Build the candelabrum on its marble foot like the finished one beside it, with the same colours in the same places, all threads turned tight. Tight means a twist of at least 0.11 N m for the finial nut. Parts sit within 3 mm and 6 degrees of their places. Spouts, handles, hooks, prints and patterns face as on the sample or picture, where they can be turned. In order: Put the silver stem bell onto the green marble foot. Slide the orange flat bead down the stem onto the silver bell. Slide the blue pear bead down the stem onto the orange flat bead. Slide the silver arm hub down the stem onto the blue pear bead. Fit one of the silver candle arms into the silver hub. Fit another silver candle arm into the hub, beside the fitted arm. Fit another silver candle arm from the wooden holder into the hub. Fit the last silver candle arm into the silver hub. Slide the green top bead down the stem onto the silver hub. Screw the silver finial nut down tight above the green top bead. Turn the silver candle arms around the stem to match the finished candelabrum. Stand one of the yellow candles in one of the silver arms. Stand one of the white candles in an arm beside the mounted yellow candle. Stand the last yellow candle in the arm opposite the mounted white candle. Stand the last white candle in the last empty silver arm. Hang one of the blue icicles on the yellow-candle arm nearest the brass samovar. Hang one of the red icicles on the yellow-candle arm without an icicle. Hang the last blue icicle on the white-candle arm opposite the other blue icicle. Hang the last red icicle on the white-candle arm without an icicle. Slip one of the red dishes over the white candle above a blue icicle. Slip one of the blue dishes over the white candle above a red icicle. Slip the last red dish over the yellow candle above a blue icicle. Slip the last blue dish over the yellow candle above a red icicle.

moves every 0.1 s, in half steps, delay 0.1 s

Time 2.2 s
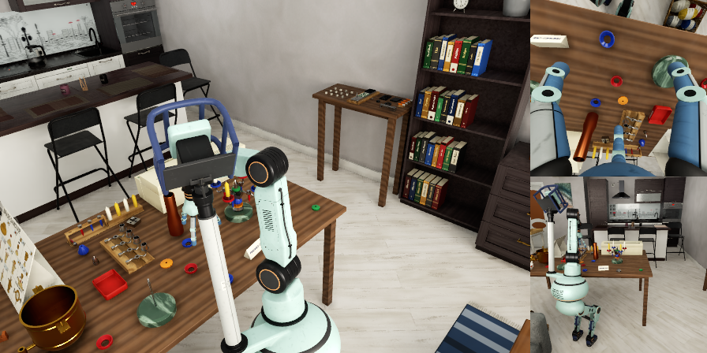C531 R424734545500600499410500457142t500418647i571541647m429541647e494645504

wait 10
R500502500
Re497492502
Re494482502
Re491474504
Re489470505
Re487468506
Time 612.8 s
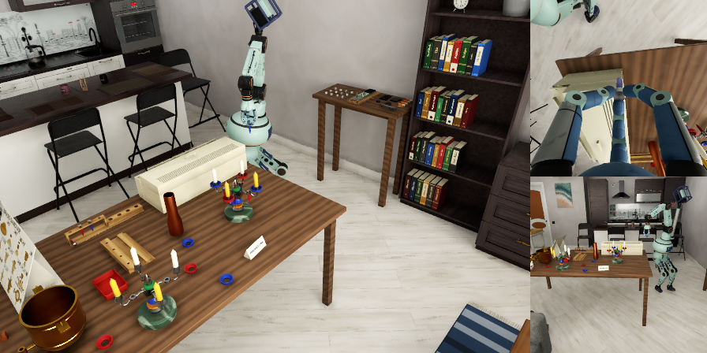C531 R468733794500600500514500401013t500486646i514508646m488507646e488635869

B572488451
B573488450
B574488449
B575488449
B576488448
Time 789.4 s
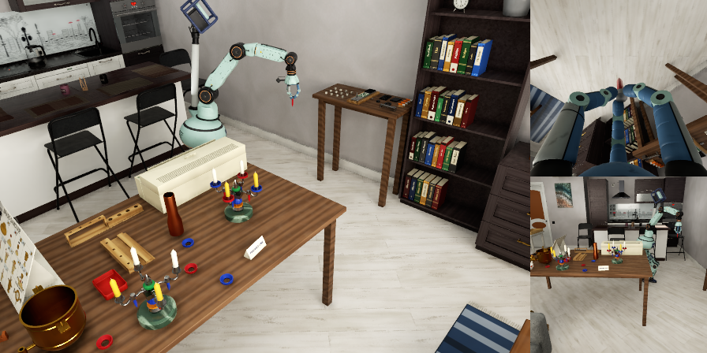C531 R537724875500600500554500584012t500490646i515508646m486507646e451650896

B570494432
B572493431
B572493430
B572493430
B573493429
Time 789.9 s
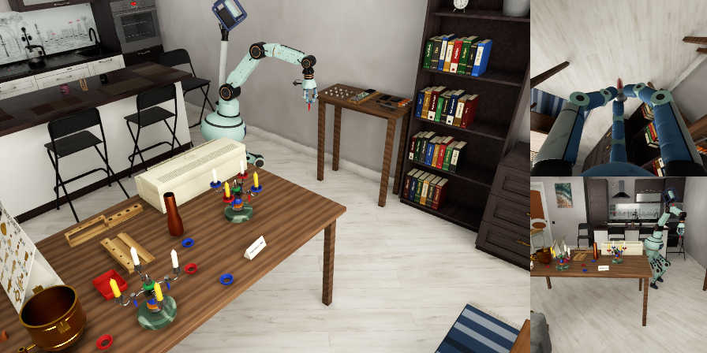C531 R563725848500600500574500567012t500490646i515508646m486507646e484650891

B573493429
B572494430
B570494432
Ri483491490m517491490 B568494435
B566494437
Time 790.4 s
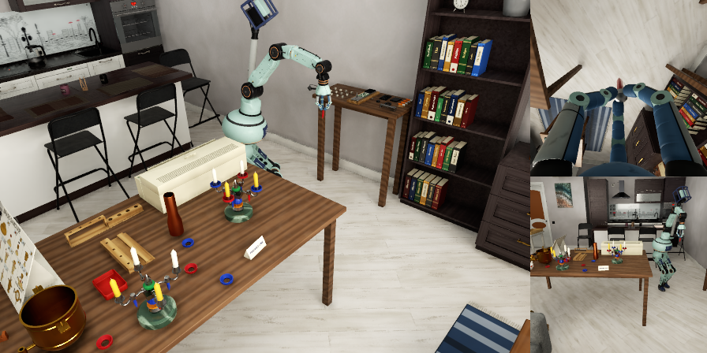C531 R580724816500600500589500546012t500490646i515508646m486507646e516650878

B562495439
B558495443
B555496447
B550497452
B545497456
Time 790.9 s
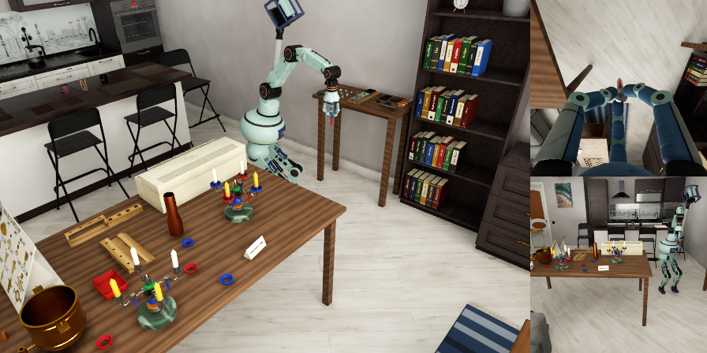C531 R588725786500600500597500526012t500490646i515507646m486507646e539650860

B540497461
B534498467
B527499474
B522499479
B516499484
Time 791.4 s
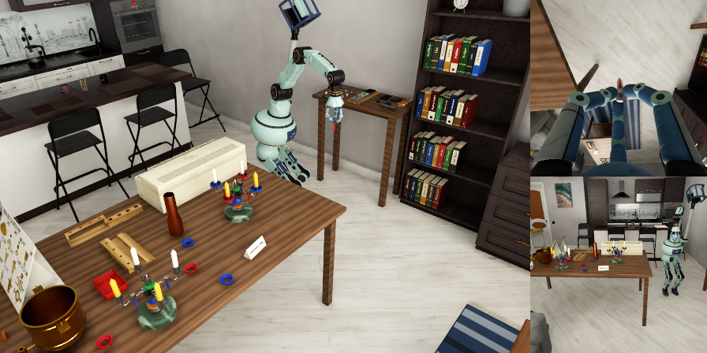C531 R589725768500600500599500513012t500490646i515507646m486507646e551650846

B510500491
hold
hold
hold
hold
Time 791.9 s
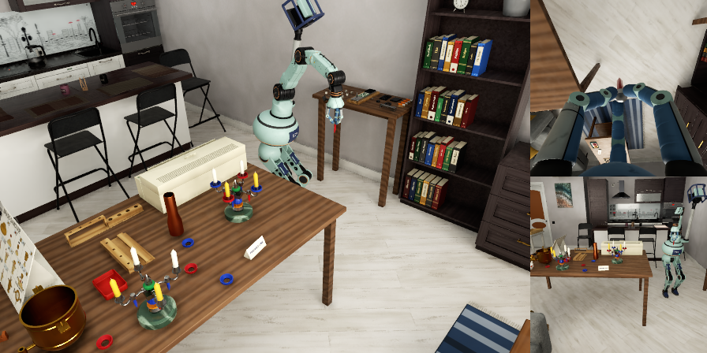C531 R589724765500600500599500511012t500490646i515507646m486507646e554650843

hold
hold
hold
hold
B502500499
B506500496
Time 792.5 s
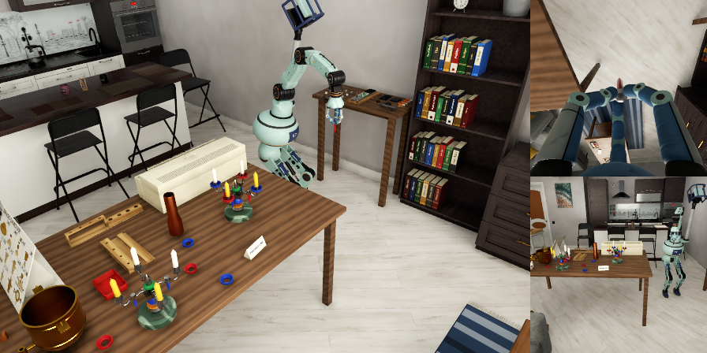C531 R589724765500600500599500511012t500490646i515507646m486507646e554650843

B511501494
B515501492
B519501489
B523501486
B527501484
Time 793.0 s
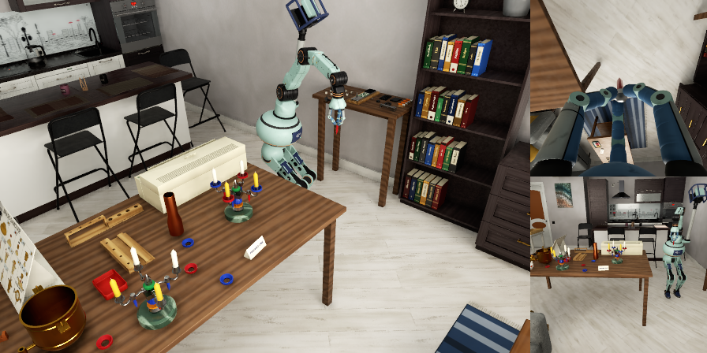C531 R592724760500600500600500508012t500490646i515507646m486507646e558650839

B530502482
B534502480
B538502478
B541502476
B546502473
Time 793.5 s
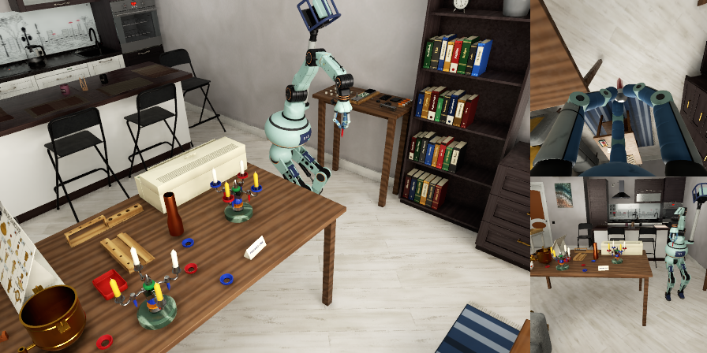C531 R598724746500600500600500500012t500490646i515507646m486507646e569650829

B549502472
B552502470
B555502468
B558502466
B559502465
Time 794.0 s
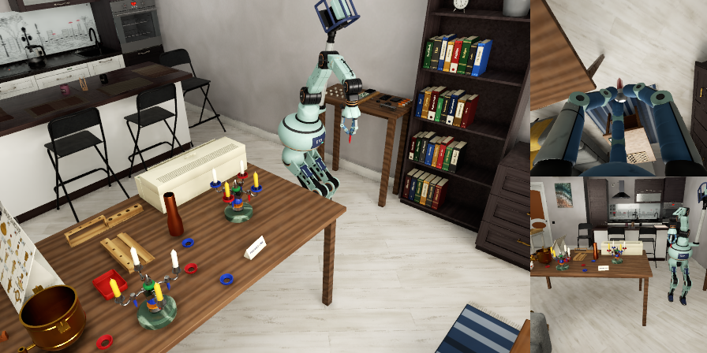C531 R605724725500600500599500489012t500490646i515507646m486507646e586650811

B562502464
B565502462
B567502461
B568502460
B570502459
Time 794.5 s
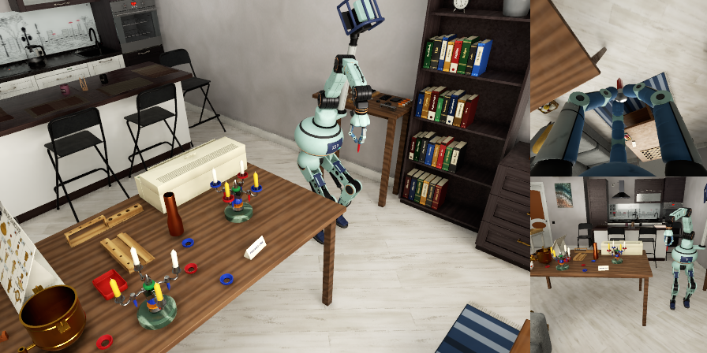C531 R611724698500600500597500475012t500490646i515507646m486507646e603650786

B571502458
B573502457
B575502457
B576502456
B575502456
